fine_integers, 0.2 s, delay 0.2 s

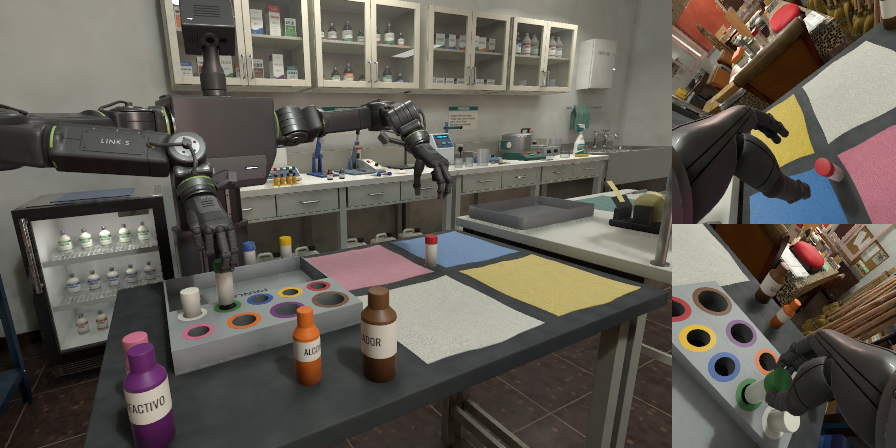R 470 -166 120, -1 0 -100, 100 0 -1, 23, tips 13 21 104, 20 56 106, 5 57 105, -9 35 47, -18 34 43. L 494 339 183, 0 0 -100, -100 0 0, 60, tips 13 -4 105, 20 -76 106, 5 -76 105, -8 -34 56, -18 -33 50. Base. Camera 1075 -366 327, -78 57 -23, 60 80 -4
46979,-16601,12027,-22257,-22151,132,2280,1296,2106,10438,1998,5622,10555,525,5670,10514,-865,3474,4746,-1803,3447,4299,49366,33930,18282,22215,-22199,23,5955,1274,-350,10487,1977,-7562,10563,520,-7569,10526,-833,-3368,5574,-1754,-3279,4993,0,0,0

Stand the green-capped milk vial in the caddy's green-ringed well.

47099,-16615,11683,-22208,-22103,-2,777,1452,3906,9902,1905,4626,10216,502,4779,10207,-882,3487,4720,-1748,3371,4359,49360,33933,18283,22220,-22203,11,5982,1285,-314,10505,1974,-7582,10562,516,-7588,10528,-838,-3374,5592,-1726,-3276,4978,0,1,0
